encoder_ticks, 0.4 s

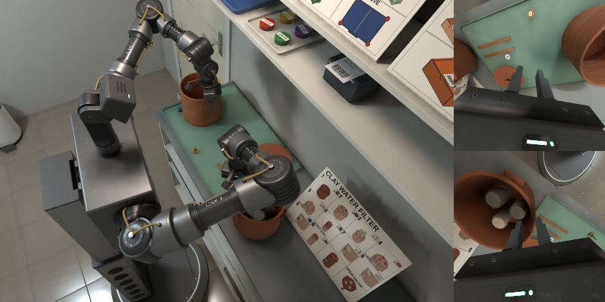R joints 111 8 -110 119 -68 9 147, 425 -75 229, 4 -3 -100, -78 62 -5, 25. L joints 122 48 -120 122 -66 12 142, 467 300 273, 8 -11 -99, 36 93 -7, 28. Torso joints 850. Base. Camera 145 -629 1317, 22 54 -81, 93 -37 1
3309,2141,802,3397,1269,2153,3722,25,3436,2589,678,3435,1292,2190,3659,28,850,0,0,2048

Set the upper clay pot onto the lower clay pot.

3369,2168,767,3508,1254,2137,3347,25,3373,2443,745,3436,1392,2107,3699,28,850,0,0,2048
